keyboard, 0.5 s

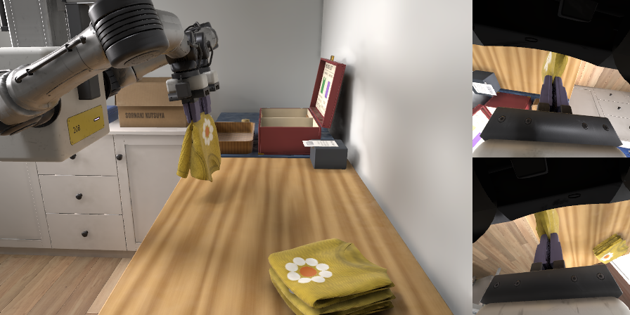R -114 190 943, 14 99 -2, 97 -14 -19, 3. L -92 190 1047, 14 99 -2, -97 14 19, 3. Base. Camera 427, 0 31 95, 100 1 0

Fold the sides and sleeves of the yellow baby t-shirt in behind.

R> x3 L> x3 B 0 -1 0.0
